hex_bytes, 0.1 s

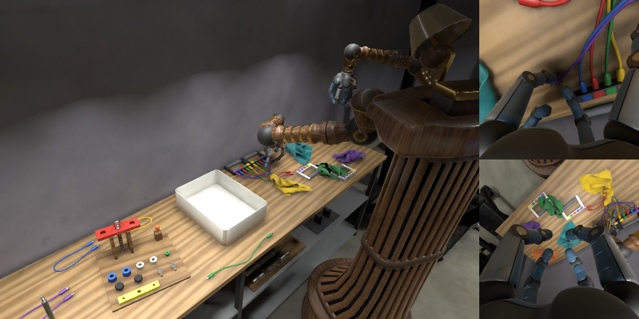R 597 684 1681, 0 100 0, -79 0 62, 44, tips 0 -32 178, 31 0 179, 0 31 178, -32 0 179. L 281 1133 1792, 0 100 0, -42 0 -91, 163, tips 0 148 155, 20 0 179, 0 -34 132, -20 0 178. Base. Camera 1170, 3 54 84, 100 -5 0

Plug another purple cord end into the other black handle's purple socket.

800800800800800800C6D8008008008008008008008008008008008008058118488008008002A5800800800800800800800800800800800800800800800
